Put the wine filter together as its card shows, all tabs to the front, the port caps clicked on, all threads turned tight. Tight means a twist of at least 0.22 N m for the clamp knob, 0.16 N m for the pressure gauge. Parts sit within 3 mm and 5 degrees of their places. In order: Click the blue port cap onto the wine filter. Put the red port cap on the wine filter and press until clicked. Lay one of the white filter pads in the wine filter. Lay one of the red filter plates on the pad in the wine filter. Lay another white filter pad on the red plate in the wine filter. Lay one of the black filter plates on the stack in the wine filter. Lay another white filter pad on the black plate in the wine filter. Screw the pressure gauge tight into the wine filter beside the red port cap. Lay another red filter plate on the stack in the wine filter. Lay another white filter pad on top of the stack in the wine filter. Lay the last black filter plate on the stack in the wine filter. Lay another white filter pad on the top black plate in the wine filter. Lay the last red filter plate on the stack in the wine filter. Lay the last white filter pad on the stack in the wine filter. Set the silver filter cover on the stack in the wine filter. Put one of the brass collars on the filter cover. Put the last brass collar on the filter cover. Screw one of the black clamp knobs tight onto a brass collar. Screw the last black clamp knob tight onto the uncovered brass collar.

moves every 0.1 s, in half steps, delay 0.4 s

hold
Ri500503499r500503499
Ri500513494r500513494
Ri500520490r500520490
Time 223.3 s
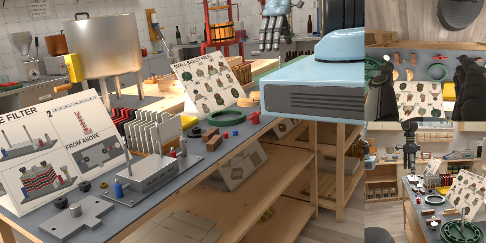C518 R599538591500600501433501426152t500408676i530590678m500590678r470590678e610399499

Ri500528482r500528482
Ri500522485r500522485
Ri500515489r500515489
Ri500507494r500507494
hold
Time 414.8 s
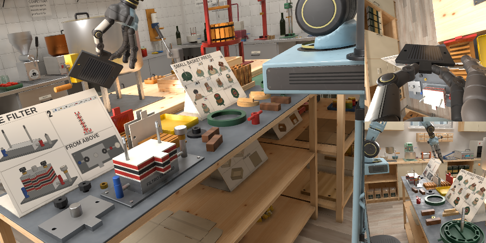C518 R433520548442582499568549554025t500475675i530595676m500523677r470595676e561394523

R545502403522510510500e512492447
R552504400523506506500
R559506391526504505500
R570512387530502504500
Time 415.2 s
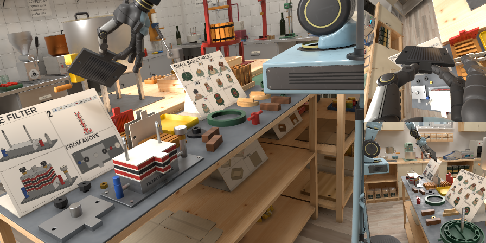C518 R441519525431570518567553553025t500475675i530595676m500523677r470595676e570388508

R575520386533500500500
R570536397533498496500
R561556414534496492500
R548574430535494488500
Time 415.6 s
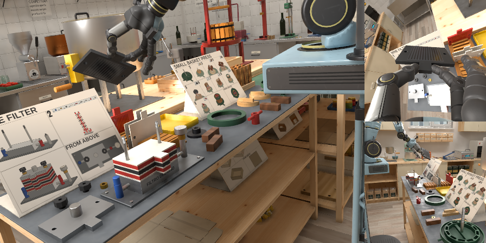C518 R453520502428561534567546559025t500475675i530595676m500523677r470595676e572386497

R535586446531494486500
R529588455527494485500
R525584464525496486500
R524578468523496488500
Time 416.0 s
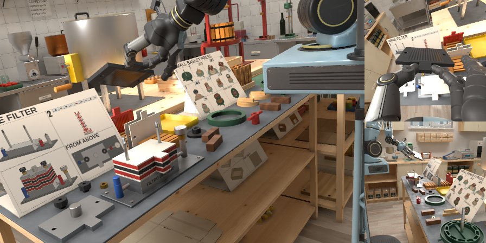C518 R468528483430554546567528569025t500475675i530595676m500523677r470595676e562389490

R515564474516496491500
R505544483509498496500
R501524492
hold
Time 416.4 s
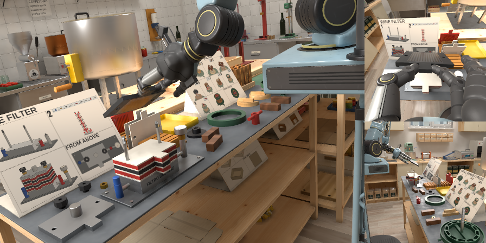C518 R474545474433551554566507575025t500475675i530595676m500523677r470595676e537402482

hold
hold
hold
hold
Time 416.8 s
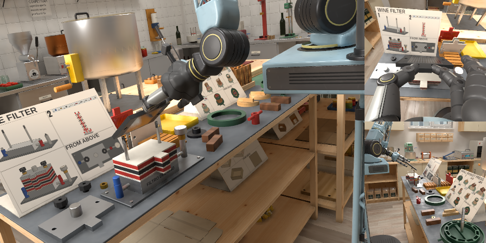C518 R475554471434550556565500576025t500475675i530595676m500523677r470595676e524411475

R500514500
R500528502502502500500
R498540502
R498542500500502502500
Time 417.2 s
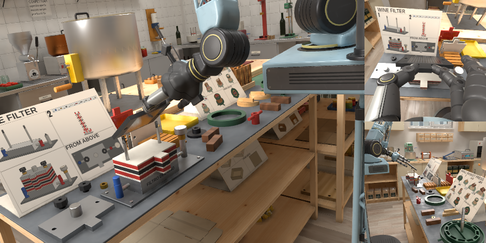C518 R475554471434550556565500576025t500475675i530595676m500523677r470595676e524412475

R502540500
R502538500
R502534500
R502530500
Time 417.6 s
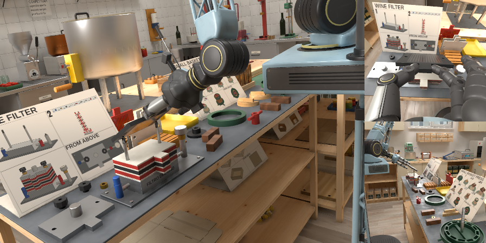C518 R474560471435550557566500575025t500475675i530595676m500523677r470595676e519416473

R500526502
R500528500
R502528498
R500532500
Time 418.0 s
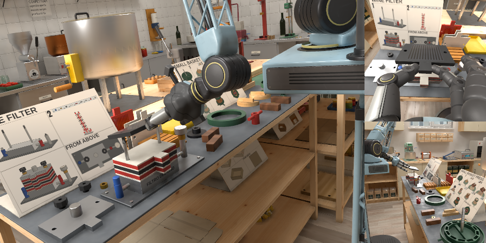C518 R475567471435550557566500575025t500475675i530595676m500523677r470595676e512424470

R500530502
R500526502
R500516502
hold
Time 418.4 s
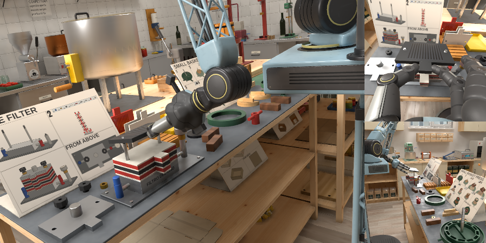C518 R475572471435549557566500575025t500475675i530595676m500523677r470595676e508429468

hold
R500500502
R500504502500500498500
R500516502
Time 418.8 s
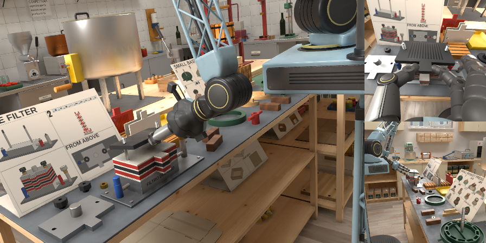C518 R475577471435549557566501575025t500475675i530595676m500523677r470595676e504434467

R500532500
R500544500
R500546500
R500536500
R502526500
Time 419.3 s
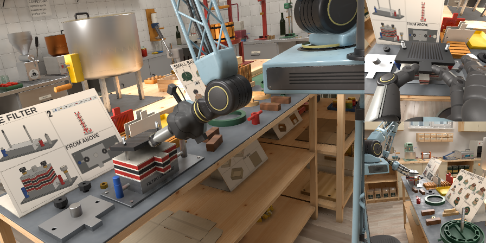C518 R475580471435550557566500575025t500475675i530595676m500523677r470595676e503435466

hold
R500504502
hold
hold
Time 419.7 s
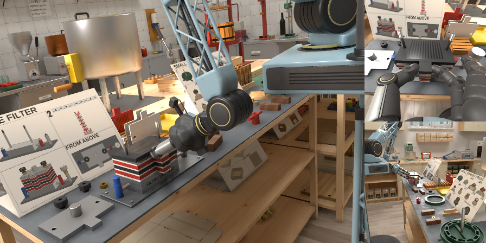C518 R475588471435550557566500575025t500475675i530595676m500523677r470595676e498444464

R500500500t500515494m500476491r500499500
R502500498t500505499m500492498r500499500
Rt500499500m500500501r500501500
R502500498m500501500r500501500
R502500498
R505496497t500499500m500500499
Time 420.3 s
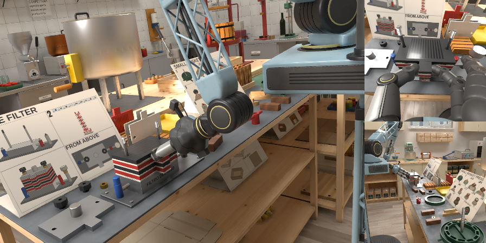C518 R475589471435550557566500575026t500475675i530595676m500523677r470595676e497446463

R507480495t500497499m500502499
R507458495t500493500i500510495m500507500r500509495
R500434502497502506500t500489500i500517491m500512500r500517491
R485416513494504511500t500488500i500517490m500512500r500517490
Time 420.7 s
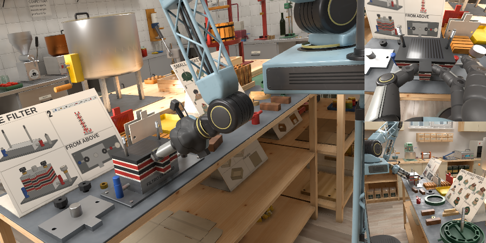C518 R475589470435550557566500575030t500473676i530595676m500526678r470596676e497446463

R466402530493506515500t500491500i500516489m500508500r500516489
R451396544492506519500i500514489r500513490
R434410559486508520500i500511492r500511492
R423430573479508516500i500507495
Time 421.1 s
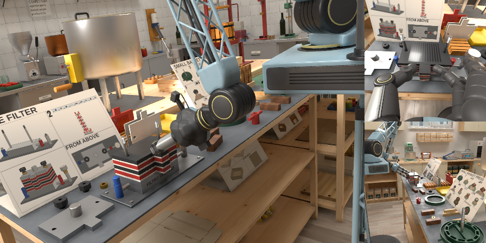C518 R476581470434550557566501575041t500467675i530603672m500532678r470603672e502438465

R418456588473508511500i500503497e558436572
R421472595468504506500i500501499r500501499e556446568
R436484590467498502500i500501499e555452565
R453492589468494498500i500504496e551458575
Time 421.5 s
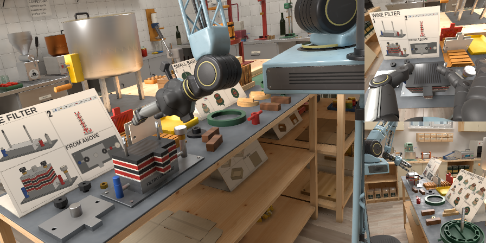C518 R467562478431545557568514571057t500459675i530621660m500539678r470622659e514421476

R466496585471492494500e550466581
R476496581472490489500i500503497
R485500577472488485500i500504496
R492500574471486482500i500503497e555474565
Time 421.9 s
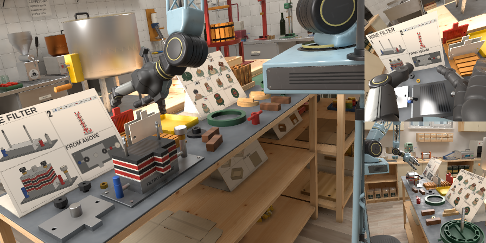C518 R451555496431553549570532564057t500458675i530622660m500539678r470623659e525410491

R494502574471486480500i500504496e549480554
R500502573474484475500
R508504575475482469500
R510504575474482465500
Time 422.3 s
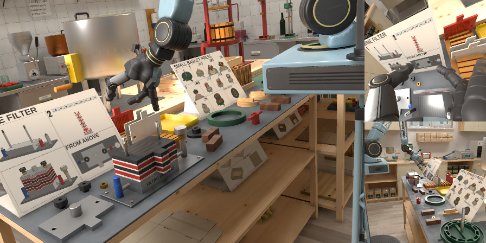C518 R446555510431563536569540561057t500458675i530622659m500539678r470623659e535403507

R511508573475482463500
R510512565479482461500
R511514559481480460500
R512514557482480458500e460532529
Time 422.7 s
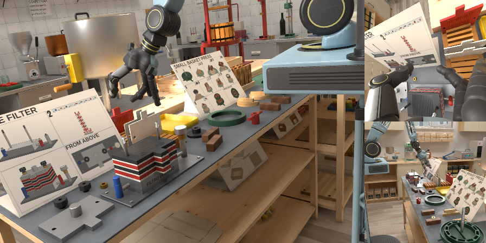C518 R446555527442580513569540560057t500458675i530622660m500539678r470623659e544400518

R514520558482480454500
R514530558485480448500
R512538553488480445500
R509544549490480445500
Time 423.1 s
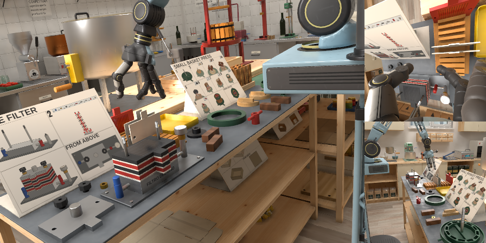C518 R449558540464593494571531563057t500458675i530622660m500539678r470623659e543403526

R507550548491482449500
R501550537495486464500
R494542519497492481500
R493526503
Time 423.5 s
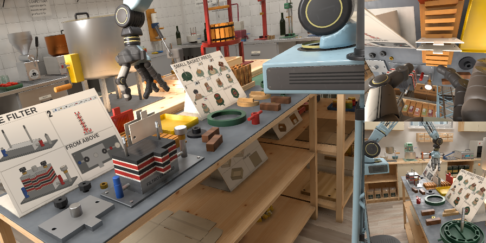C518 R453563552499598481570514570058t500458675i530622660m500539678r470623659e530414532

R498512500
hold
hold
hold
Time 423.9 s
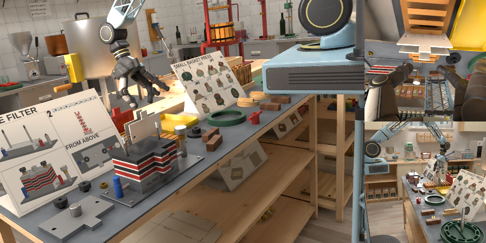C518 R454571560525594477565501576058t500458675i530622660m500539678r470623659e515431537

hold
hold
R498518498t500501500i500503497m500498500
R496536497t500505500m500495500
R496542497t500508500m500491500
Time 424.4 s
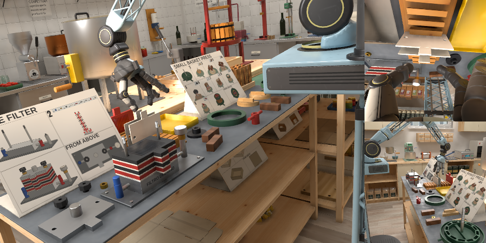C518 R454573560527594478564500577058t500458675i530622660m500539678r470623659e514432537

R498532500t500511500m500489500
R502518500t500511500m500489500
Rt500511500m500489500
Rt500511500m500490500
Rt500504499i500503497m500493498r500501499
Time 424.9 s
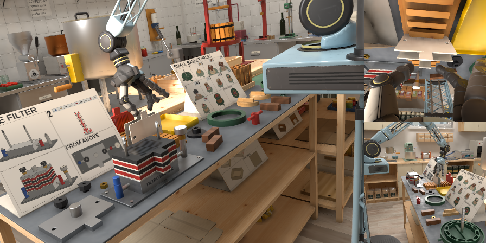C518 R453579559527594477564500577050t500462675i530621660m500535678r470623659e512435538

R500498500502500500500t500510496i500499500m500482492r500498502
Rt500518493i500496503m500470486r500494505
Rt500520492i500494505m500469486r500491507
Rt500522492i500495504m500469487r500491507
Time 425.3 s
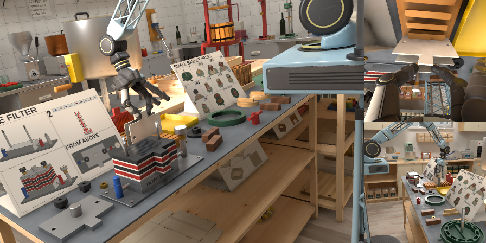C518 R453581559527594478564500577028t500473676i530621660m500524678r470623659e511437539

Ri500496503r500494505
Rt500521492r500497502
Ri500497502m500468486
Rr500498501
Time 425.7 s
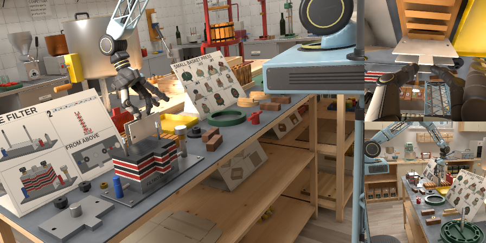C518 R453581559526594478564500577026t500473675i530615665m500522677r470618663e511436538

Rr500497502
hold
Ri500498501r500496502
Rr500498501
R500496500
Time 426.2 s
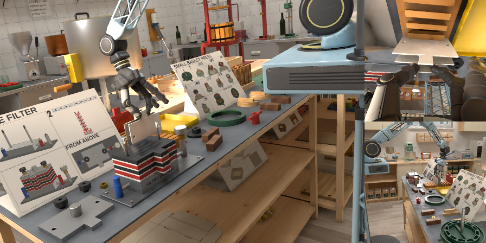C518 R453581559526594478564500577025t500474675i530608670m500523677r470607670e511436538

R500478500i500497502r500497501
R500454500
R502422500
R502400500i500499500r500495502e539448489
R500378500
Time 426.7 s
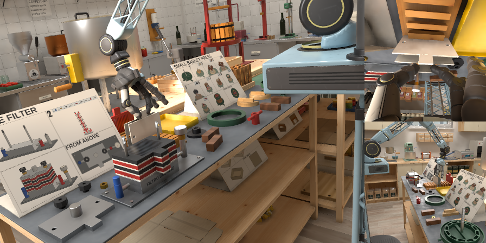C518 R453581559527594478564500577025t500474675i530606671m500523677r470604672e511436538

R497368495500502502500r500495502
R482374474501504516500i500497501
R467394449502506533500i500495502
R455428426503510547500
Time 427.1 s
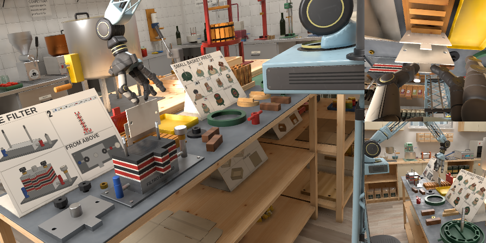C518 R453564559526594479564500577025t500474675i530603673m500523677r470599674e516428536

R447462413504514556500i500495502r500499501
R446482408505516558500i500495502
R450488411506516556500
R456490412506518554500
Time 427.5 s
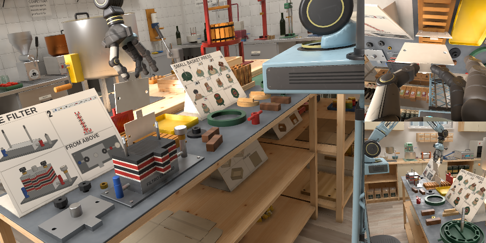C518 R448540553510597479566509574025t500474675i530600674m500523677r470595676e529413529

R463494416507518548500
R474496420508518542500
R482498421509518540500
R488498422509520538500
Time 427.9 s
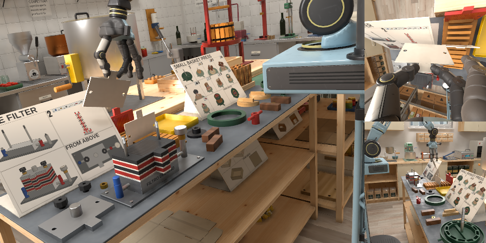C518 R436536534471594484566532568025t500474675i530595676m500523677r470595676e543401520

R503502421512522535500
R514502415516522534500e497496461
R521504410516524532500
R532504415519522528500e478504447
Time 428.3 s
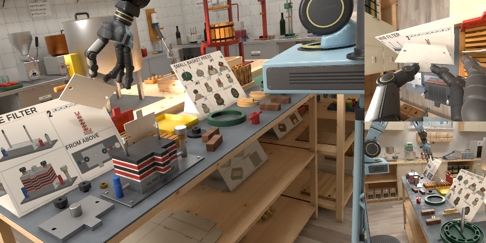C518 R430534518443582495562547563025t500474675i530594676m500523677r470595677e551396515

R546510427522520523500
R557510434523518517500
R565512435526518513500
R575516437531516510500
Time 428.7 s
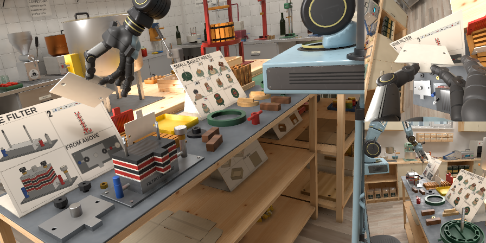C518 R433534502427567513560555558025t500474675i530594676m500523677r470595677e551395509

R583522440535514507500
R583534447540510502500
R580554452543508498500
R571568458542506494500
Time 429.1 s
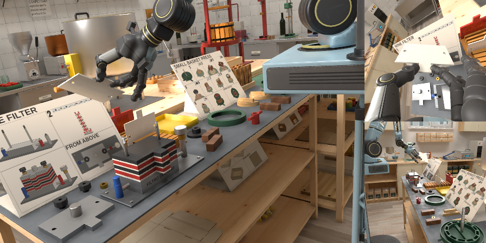C518 R445536488423554533562551560025t500474675i530594676m500523677r470595677e546396498

R559578466540502491500
R552580475538500491500
R547584478536498491500
R543582480532498490500
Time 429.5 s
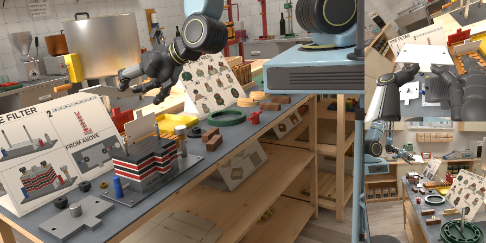C518 R461543478425542551565534568025t500474675i530594676m500523677r470595677e533404483

R534572480528498491500
R519554485517500495500
R505534493509500498500
R500516498
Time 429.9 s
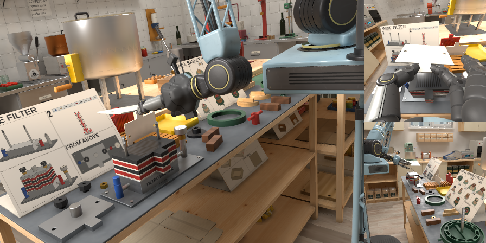C518 R472559473427532560566510574025t500474675i530594676m500523677r470595677e515423465

R502504500500500500500
hold
hold
hold
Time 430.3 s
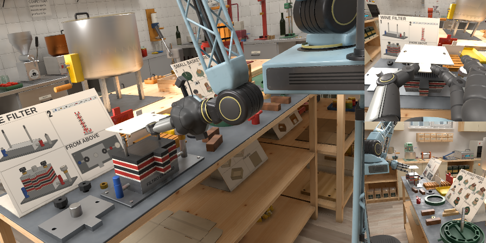C518 R475569470428528563566499575025t500474675i530594676m500523677r470595677e506438454

R500510500
R500522500
R500526500
R500524502
R502526502
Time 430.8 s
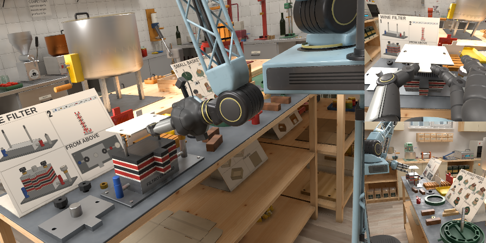C518 R475569470428528563566500575025t500474675i530594676m500523677r470595677e505439453

R502528500
R502528500
R500522500
hold
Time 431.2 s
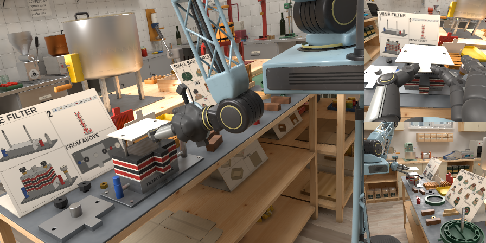C518 R475573470428528563566500575025t500474675i530594676m500523677r470595677e503443452

R500504500
hold
hold
hold
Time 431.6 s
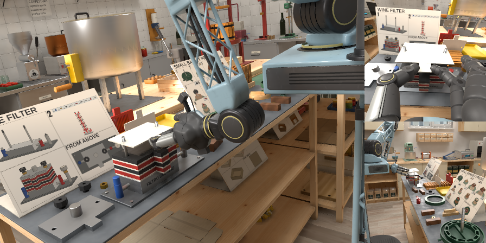C518 R475579471428528563566500575025t500474675i530594676m500523677r470595677e500449450

hold
hold
hold
R502500502
R500500502
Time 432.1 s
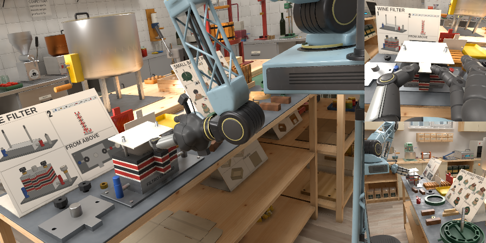C518 R475579471428528563566500575025t500474675i530594676m500523677r470595677e500450450

hold
R498498500
R498498498
R500500498
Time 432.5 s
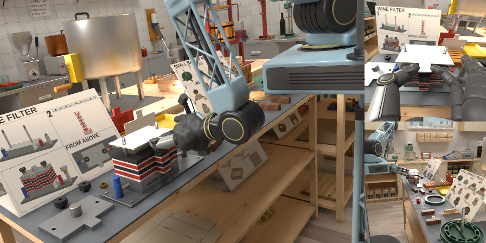C518 R475580471428528563566500575025t500474675i530594676m500523677r470595677e500450450

R504500499
R504500501
R500500502
hold
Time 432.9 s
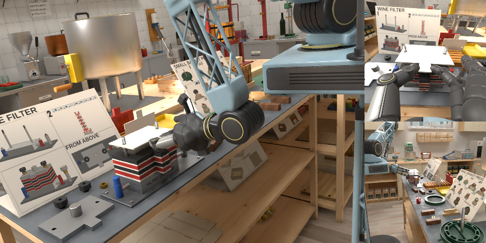C518 R475579470428528563566500575025t500474675i530594676m500523677r470595677e500449450

hold
hold
R502516500
R502534500
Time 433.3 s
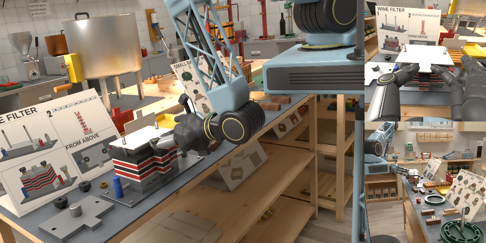C518 R475579470428528563566500575025t500474675i530594676m500523677r470595677e500450450

R500540500
R500530500
R502514500
R502504500
